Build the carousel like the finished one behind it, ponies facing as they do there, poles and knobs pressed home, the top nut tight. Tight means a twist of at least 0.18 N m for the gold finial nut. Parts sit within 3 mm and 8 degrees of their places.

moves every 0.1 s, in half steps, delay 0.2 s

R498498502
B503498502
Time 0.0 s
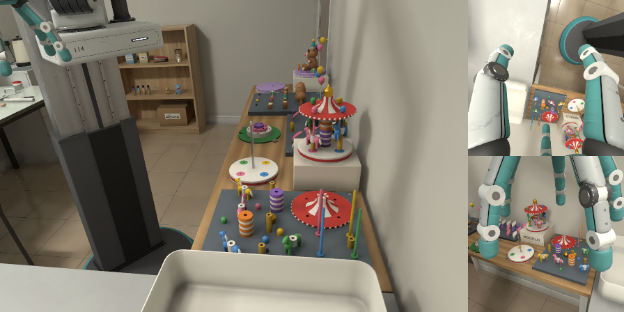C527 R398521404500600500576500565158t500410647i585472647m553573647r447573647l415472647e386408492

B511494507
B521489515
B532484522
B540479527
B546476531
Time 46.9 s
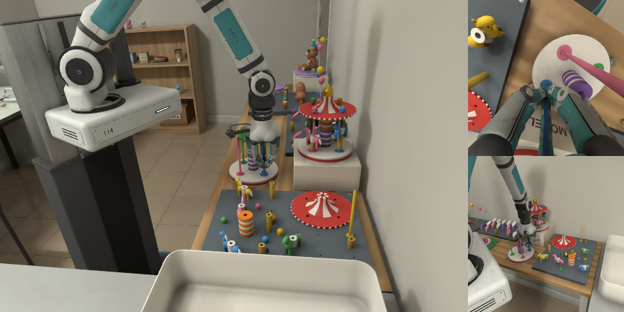C527 R514621473499600500561500579000t500493646i508498647m504508648r495507647l492498647e459473472

R496524499t500505498i495501498m496495497r504495497l505502497
R496530499t500499500i501500500m500501500r499500500l499500500
R496532499m500501500r499501500
Rt500500499m500501499
Rt500500499i500500499m500501499r499501499l499500499
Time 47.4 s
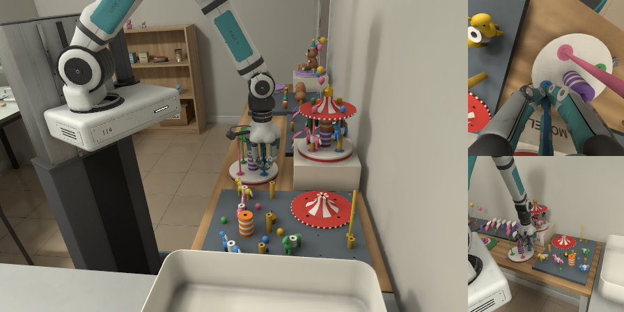C527 R514623473500600500561500579004t500490647i510497648m505509649r494508648l491497647e460474472

Rt500498499i502499499m501502499r499502499l498499499
Rt500494499i506498498m504505499r497505499l494498499
Ri506498499m504504499l495498500
Rt500497500m502502499r498503500
R492528499i502499501m501501500
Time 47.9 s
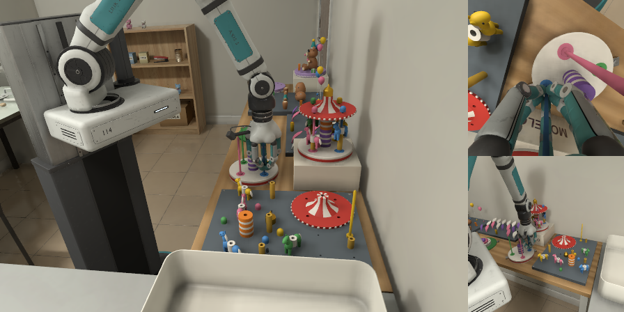C527 R514623473501600500561499579014t500485646i514496646m508513647r492512646l486496646e460474472

R492514499
R492498499i499500500
R494482499
R494462499
R496428499
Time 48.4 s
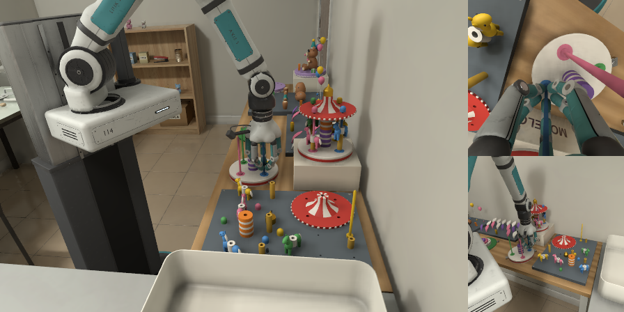C527 R514621473500600500561500579016t500484646i516495647m509513647r491513647l485495647e458473472

R496396497500500498500
R496380489
R496380473500502500500
R497404441500508500500
R496436408500512500500t500498500i501500500m501501499r499501500l498499500
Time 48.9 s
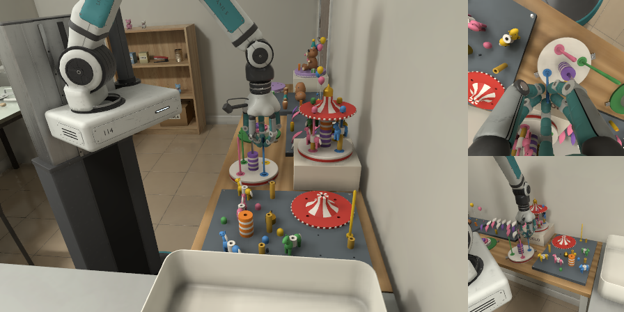C527 R513596470501600500561500579016t500484646i516495647m509514647r491513647l485495647e441461471

R495478386500514500500t500496500i503499500m502502499r498503500l497499500
R497512378500514500500m502502500
R495536378500514500500
R494546380498514500500
R494554384498514500500
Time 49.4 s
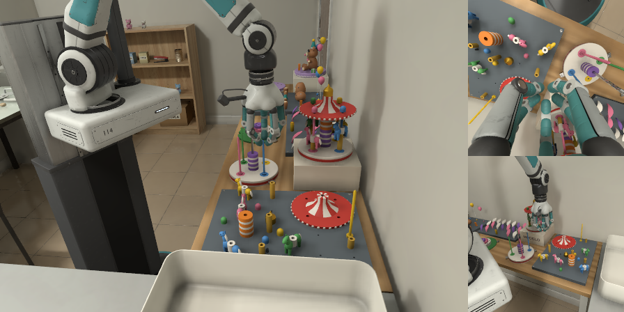C527 R513591442501600501570499571022t500481646i518494646m511515646r489515647l482494646e439460460

R495560388498514500500
R494562394498514500500
R495560404498512500500
R495544430498508500500
R495528457498506500500
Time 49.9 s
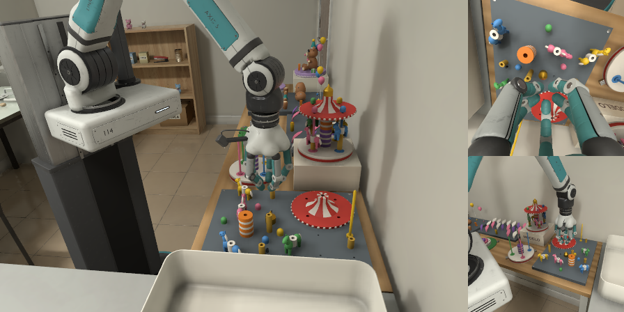C527 R512607413500600501579499562023t500480646i519494647m511515647r489516647l482494647e449470445

R497512481
hold
hold
R498498500
R498500500
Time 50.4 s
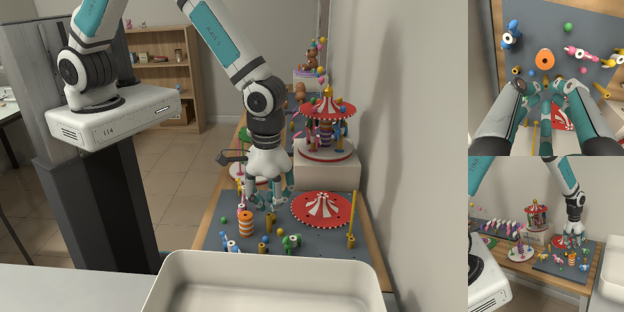C527 R511611407500600500580500559023t500480646i519494647m511515647r489516647l482494647e451473442

R498512500
R498526500
R498536500
R496540499t500501500i498500500m499498500r501498500l502501500
R496534499t500504500i495501500m497496500r503496500l505502500
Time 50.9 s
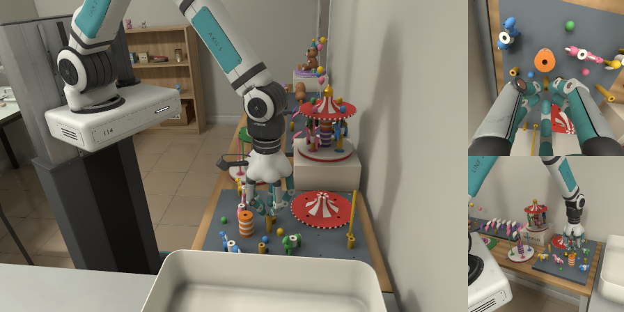C527 R512614407500600500580500559023t500480646i519494647m511515647r489516647l482494647e452474441

R496522499
R498508500t500504500i495502500m497495500r503496500l505502500
Rt500504500i495502500m497495500r503495500l505502500
Rt500504500i495502500m497495500r503495500l505501500
Rt500505500m499499499r504495499l501500499
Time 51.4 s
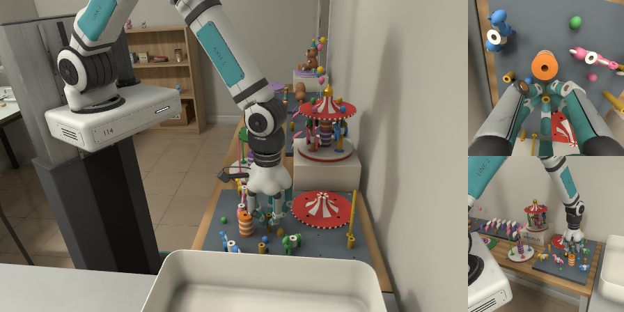C527 R511621407500600500580500559012t500485646i513495647m508511647r492511647l487496647e456478439

Rt500502499i495502497m496496497r503496497l505501497
R496492499t500505497i491503494m494492494r506492494l510503494
R498484500t500508494i487504491m491488491r508489491l514505492
R498478500
R498474500m493489492
